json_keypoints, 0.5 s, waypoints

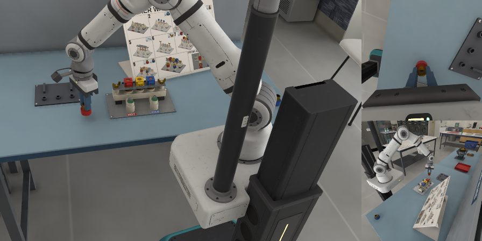R 432 418 65, 0 0 -100, 95 31 0, 20. Base. Camera -607 564 893, 68 -34 -65, -38 -92 9
{"arm": {"points": [432.1, 417.8, 184.8, 412.9, 412.1, 64.8, 451.2, 424.6, 64.9]}, "base": [0.0, 0.0, 0.000]}

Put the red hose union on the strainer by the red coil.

{"arm": {"points": [429.7, 281.3, 230.8, 428.4, 271.9, 110.8, 431.8, 291.6, 110.9]}, "base": [-0.2, 0.0, 0.000]}
